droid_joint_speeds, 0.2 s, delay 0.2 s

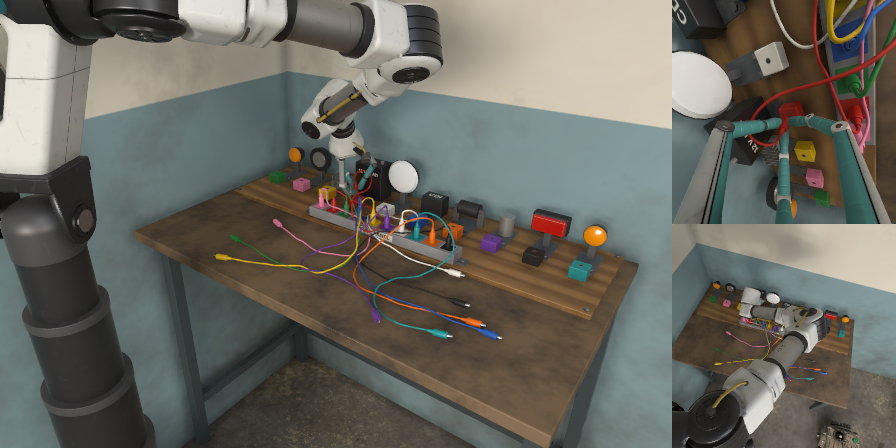R joints 70 55 -105 92 44 -48 -40, 671 -382 68, 44 -10 -89, -16 97 -19, 7, tips 0 -9 198, 11 7 199, -7 4 198. Torso joints 496. Base. Camera -589 -516 608, 88 13 -46, 14 -99 -1

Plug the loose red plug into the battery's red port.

[-0.02, 0.00, 0.00, -0.01, -0.02, 0.01, 0.01, 1.00, 0.000, 0.000, 0.000, 0.000, 0.000, 0.000, 0.000, 0.000, 0.000, 0.000, 0.000, 0.000, 0.00]
